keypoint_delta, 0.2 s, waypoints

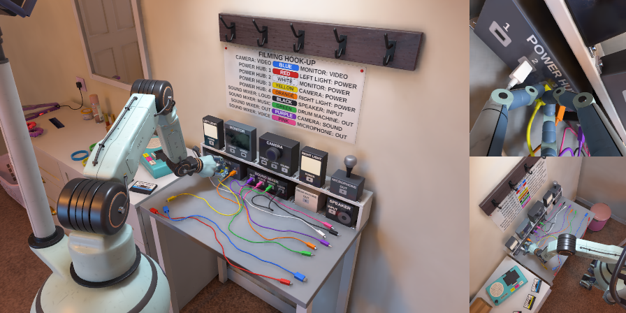R -78 812 1282, 62 48 62, 79 -41 -47, 3, tips 0 -13 145, -1 0 139, -11 9 146. Base. Camera 863, -2 51 86, 100 4 0

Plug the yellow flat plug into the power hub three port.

R501502499503498498496502503t500500501i499500500m501500500 B500500500
